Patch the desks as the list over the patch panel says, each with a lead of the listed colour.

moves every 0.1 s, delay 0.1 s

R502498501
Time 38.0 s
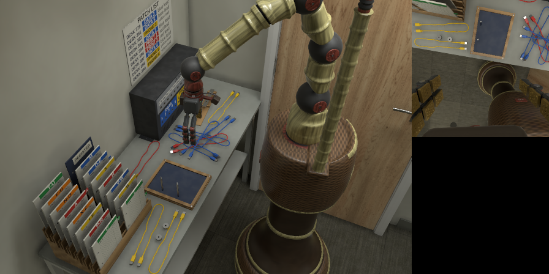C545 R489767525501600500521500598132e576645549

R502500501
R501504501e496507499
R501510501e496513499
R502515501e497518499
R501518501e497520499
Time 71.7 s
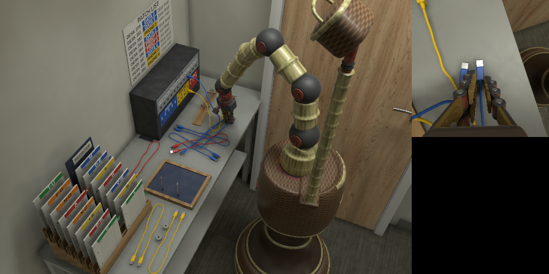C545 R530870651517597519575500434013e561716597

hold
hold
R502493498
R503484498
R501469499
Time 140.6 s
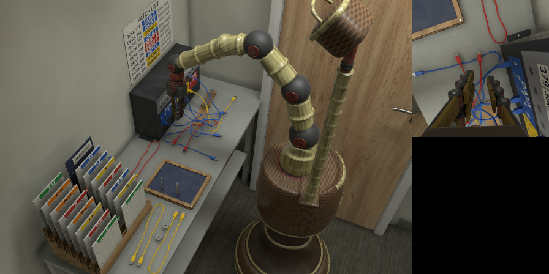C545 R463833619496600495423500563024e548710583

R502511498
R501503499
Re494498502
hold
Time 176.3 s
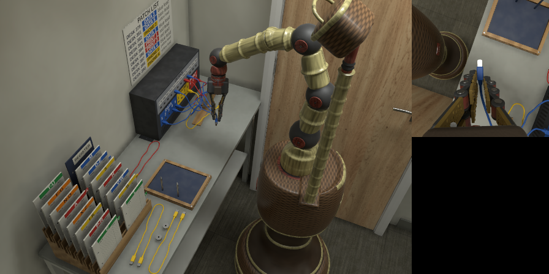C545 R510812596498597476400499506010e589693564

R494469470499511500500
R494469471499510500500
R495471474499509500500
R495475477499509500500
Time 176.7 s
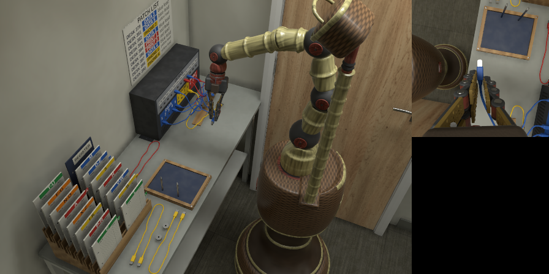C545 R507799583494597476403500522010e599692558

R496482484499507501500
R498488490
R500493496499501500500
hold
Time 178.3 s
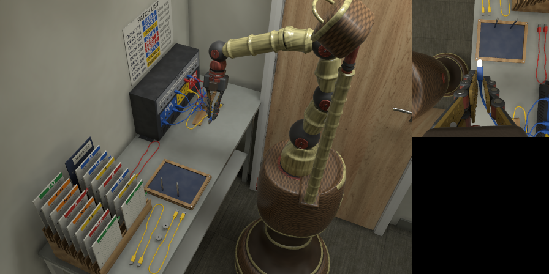C545 R505791575492597476405500532010e604691556

hold
hold
R501495500
R500491500499501500500
R499485500499501501500
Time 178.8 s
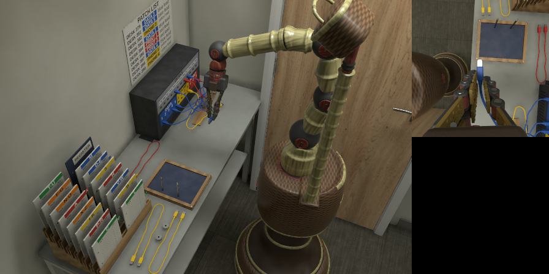C545 R505791575492597476405500532010e604691555

R499480500498501501500
R498475499497502501500
R497473499497502501500
R497473499498502501500
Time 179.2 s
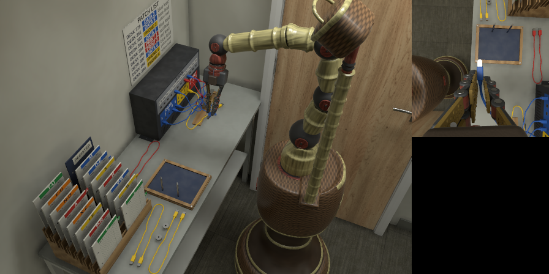C545 R504783575490596473406500534010e605691555

R497473499497502501500
R498474497497502501500
R497475496497502501500
R497477494497502501500
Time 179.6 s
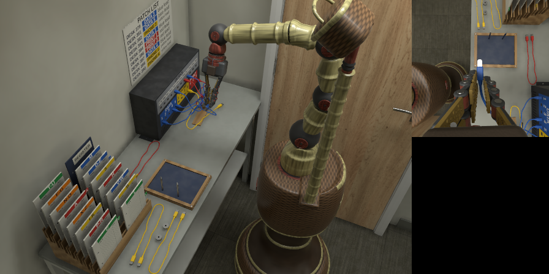C545 R502771574488595470407499537010e607690554

R498478493497501501500
R498478492497501501500
R498478492497502501500
R498479493498502501500
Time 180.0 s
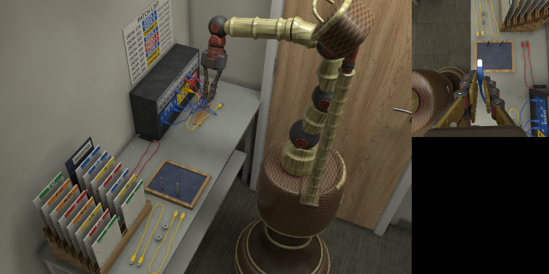C545 R500762571486593467408500539010e607690554

R498481494498502501500
R499486496498501501500
R501491498
R501495499
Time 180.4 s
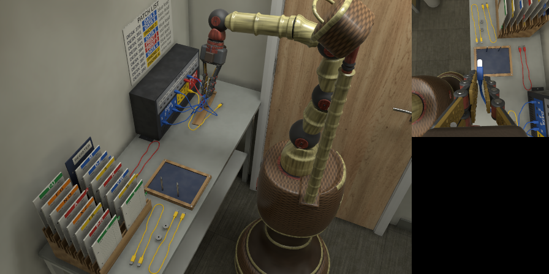C545 R499755568484592465409500541010e608690554

hold
hold
hold
hold
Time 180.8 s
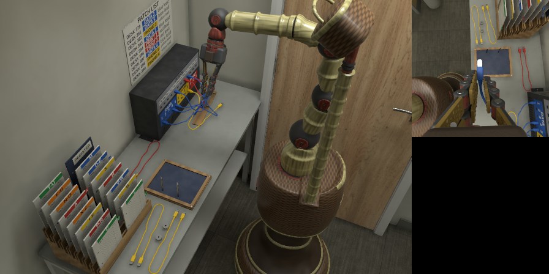C545 R499754568484592464409500541010e608690554

R501496500
R501494499499501501500
R501491498
R501488497499501501500
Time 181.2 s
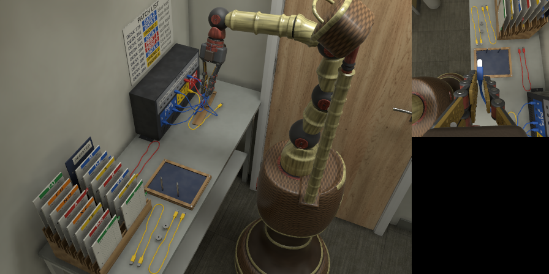C545 R499753568483592464409500542010e608690554

R499485496499501501500
R499484495498502500500
R499484495498502500500
R499484496498501501500
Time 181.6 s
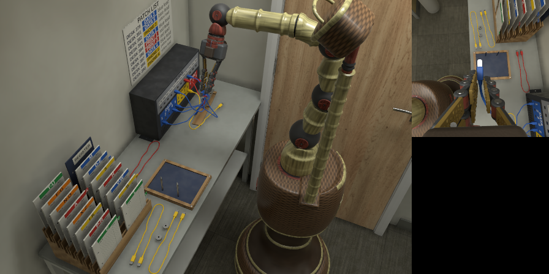C545 R498748566482591463410500544010e609690554

R500485497498501501500
R500487497
R500490498499501501500
R501494499
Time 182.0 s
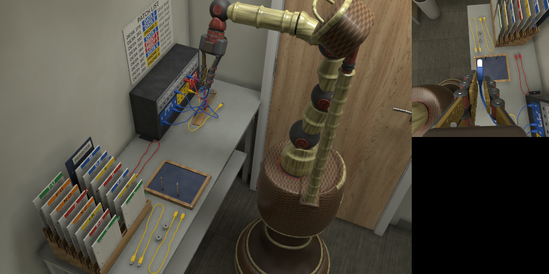C545 R497742564480590461411500545010e609690554

R501496500
hold
hold
hold
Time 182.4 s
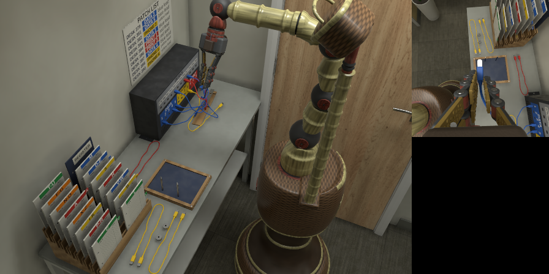C545 R497740563479590461411499546010e609690554

hold
hold
hold
hold
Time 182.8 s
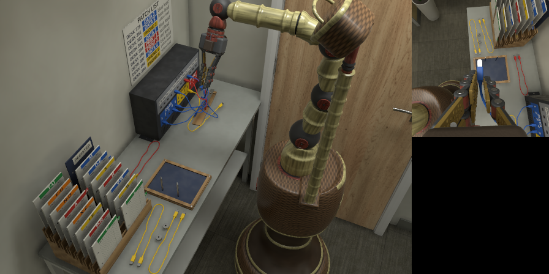C545 R497740563479590461411499546010e609690554

hold
hold
hold
hold
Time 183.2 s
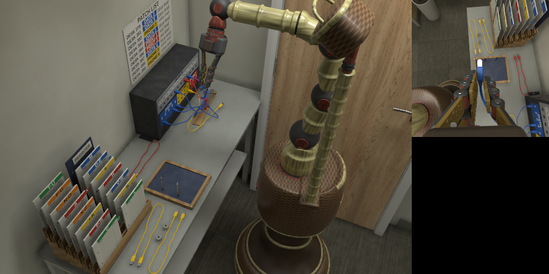C545 R497740563479590461411499546010e609690554

hold
R502498497
R501498493500501500500
R500497486
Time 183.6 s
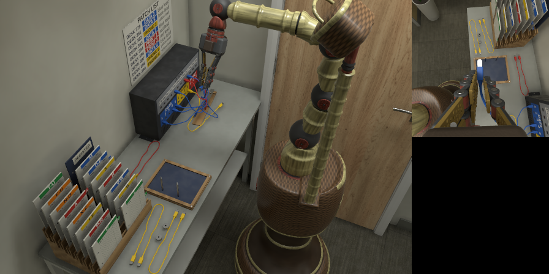C545 R497740562479590461411499546010e609690554

R499495480500502500500
R499494476
R499494474499502501500
R498495475499502501500
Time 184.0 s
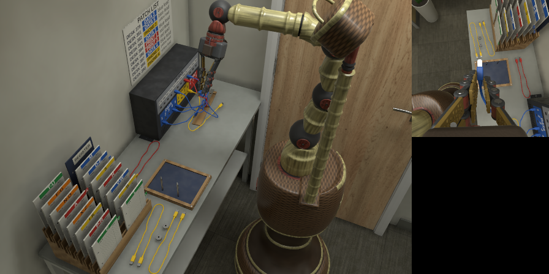C545 R496739553479590462412499548010e611690554

R499496478499502500500
R499496484
R500496491
R501497497
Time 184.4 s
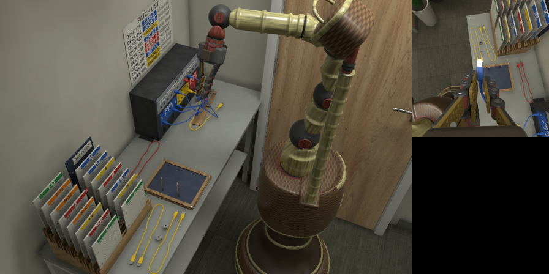C545 R495738544478590463414499550010e613690554

hold
hold
hold
hold
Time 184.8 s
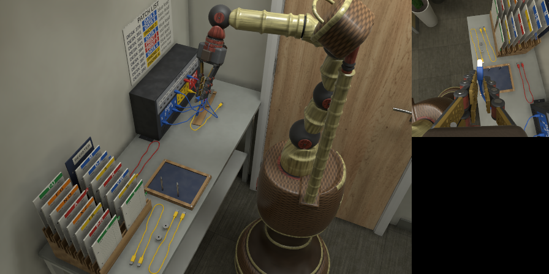C545 R495738544478590462414500550010e613690554

R502497499
R502494496499500501500
R501490493
R501486490499500501500
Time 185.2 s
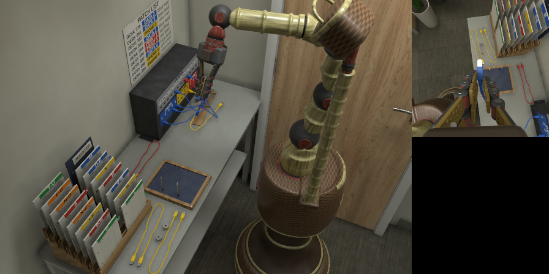C545 R495737543477590462414499550010e614690554

R501484487498500501500
R501483486497500501500
R500484487
R500486489498500501500
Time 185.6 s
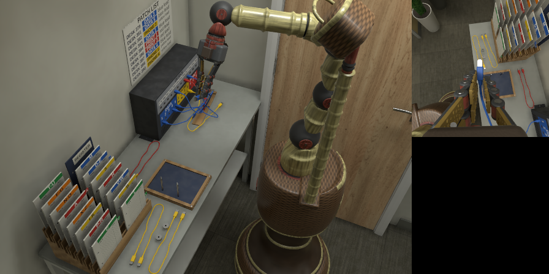C545 R495730537476588460414500550010e614690555

R500489493
R502492496
hold
hold
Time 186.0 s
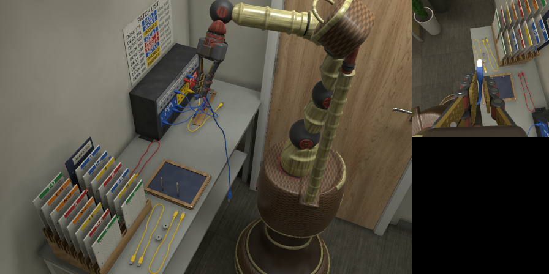C545 R494727533476588459414500550010e613690555

hold
hold
hold
hold
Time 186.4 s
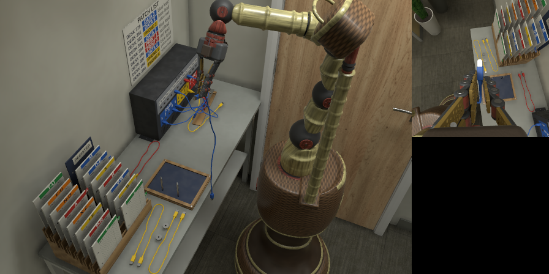C545 R494727533475588458414500550010e613690555

hold
hold
hold
hold
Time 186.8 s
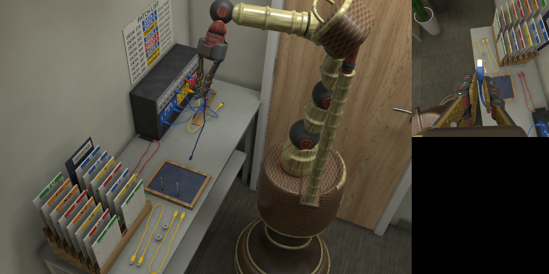C545 R494727533475588458414500550010e613690555

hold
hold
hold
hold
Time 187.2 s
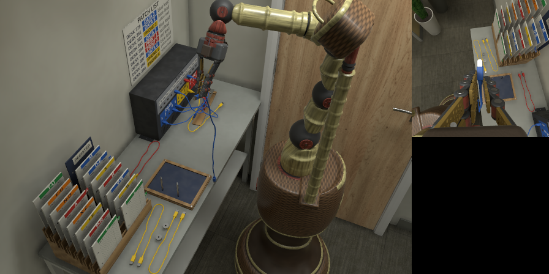C545 R494727533475588458414500550010e613690555

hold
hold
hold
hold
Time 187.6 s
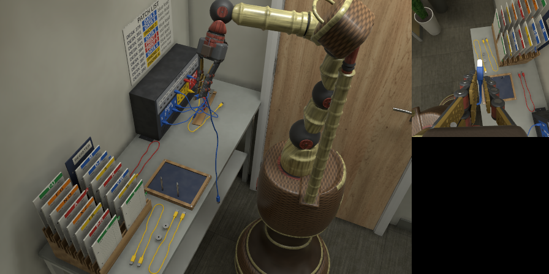C545 R494727533475588458414500550010e613690555

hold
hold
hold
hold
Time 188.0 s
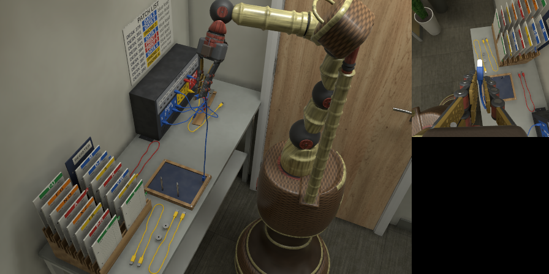C545 R494727533475588458414500550010e613690555

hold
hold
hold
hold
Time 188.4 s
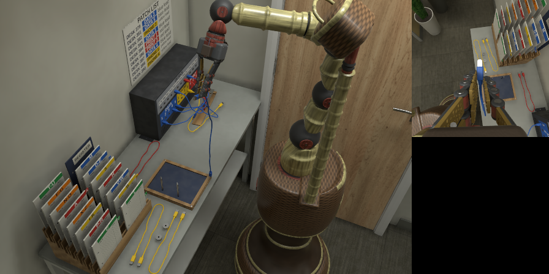C545 R494727533475588458414500550010e613690555

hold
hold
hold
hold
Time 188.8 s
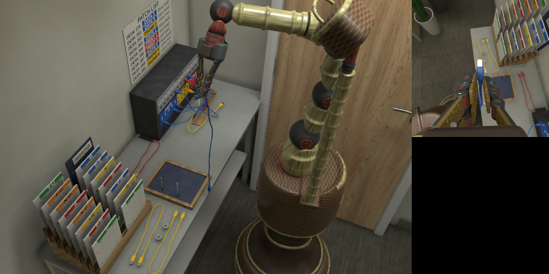C545 R494727533475588458414500550010e613690555

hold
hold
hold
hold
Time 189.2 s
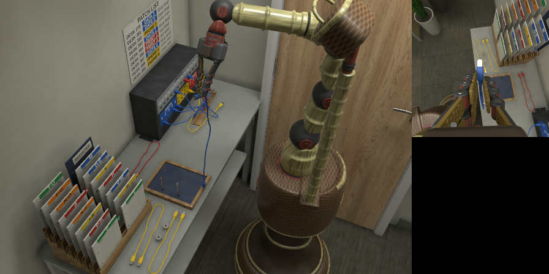C545 R494727533475588458414500550010e613690555

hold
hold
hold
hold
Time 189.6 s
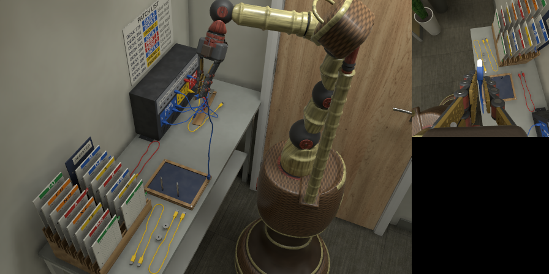C545 R494727533475588458414500550010e613690555

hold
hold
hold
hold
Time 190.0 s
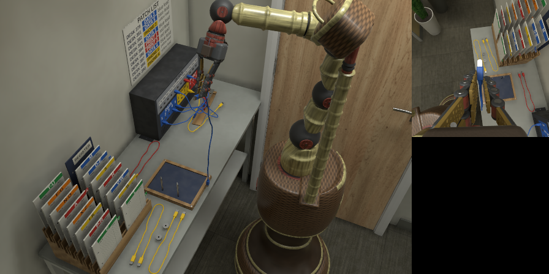C545 R494727533475588458414500550010e613690555

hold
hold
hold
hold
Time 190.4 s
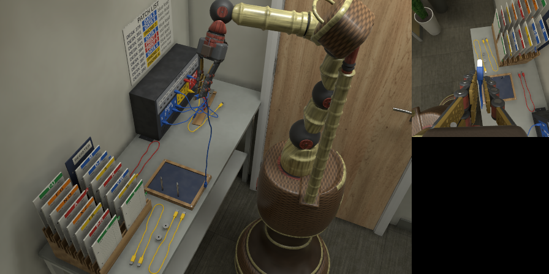C545 R494727533475588458414500550010e613690555

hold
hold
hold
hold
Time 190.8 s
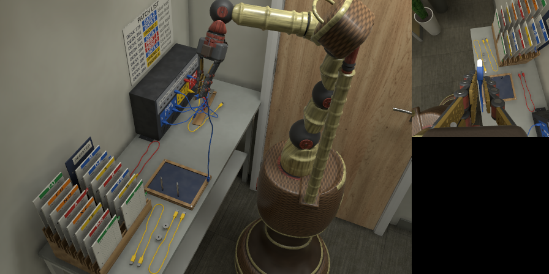C545 R494727533475588458414500550010e613690555

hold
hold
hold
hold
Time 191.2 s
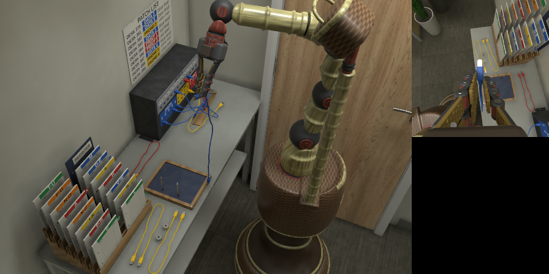C545 R494727533475588458414500550010e613690555

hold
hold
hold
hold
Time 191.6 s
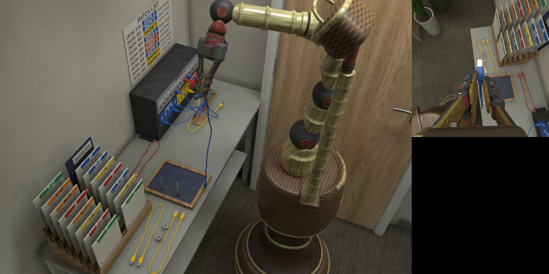C545 R494727533475588458414500550010e613690555

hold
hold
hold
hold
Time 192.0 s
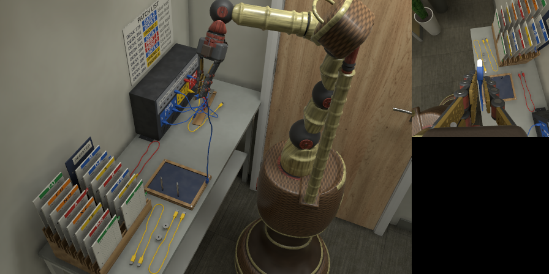C545 R494727533475588458414500550010e613690555

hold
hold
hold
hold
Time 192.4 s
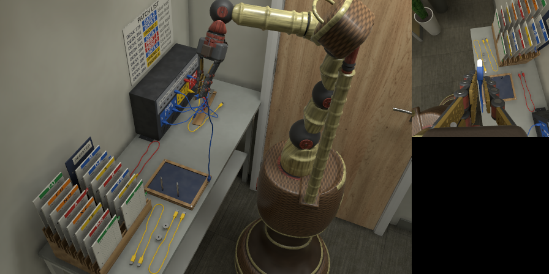C545 R494727533475588458414500550010e613690555

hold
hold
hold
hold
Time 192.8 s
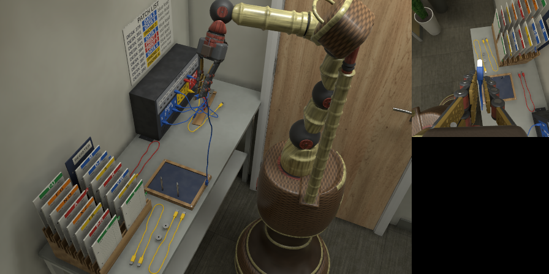C545 R494727533475588458414500550010e613690555

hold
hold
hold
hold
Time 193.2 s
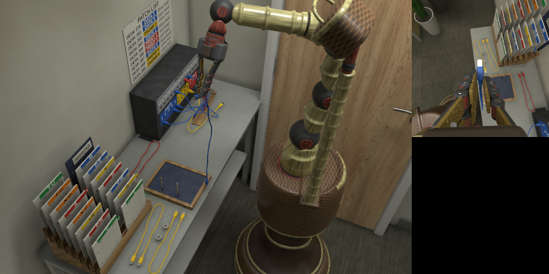C545 R494727533475588458414500550010e613690555

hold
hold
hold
R502497508
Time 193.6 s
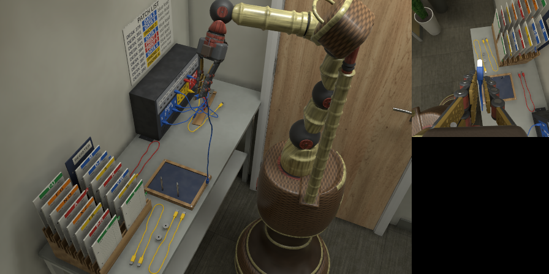C545 R494727533475588458414500550010e613690555

R503495516
R504492529501500499500
R506490541502500499500
R507489549503500499500
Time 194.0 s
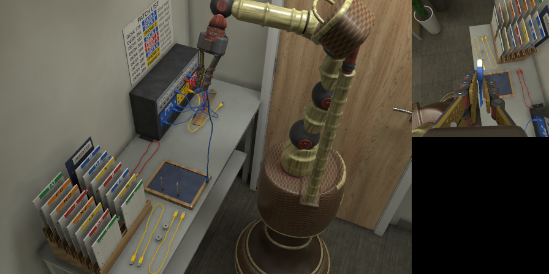C545 R495724542476588459413500550010e613689555

R509490553503501499500
R512491554503501498500
R515493554503501498500
R519496553
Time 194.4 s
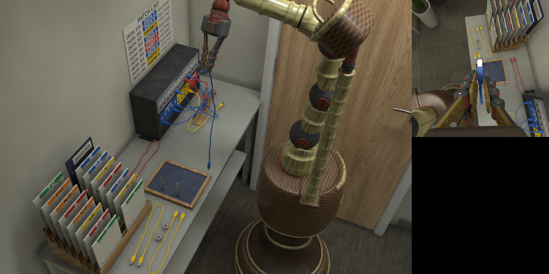C545 R499721565477589461414500551010e609689554

R522498552502502499500
R524499552
R525499552502502499500
R524500552502502498500
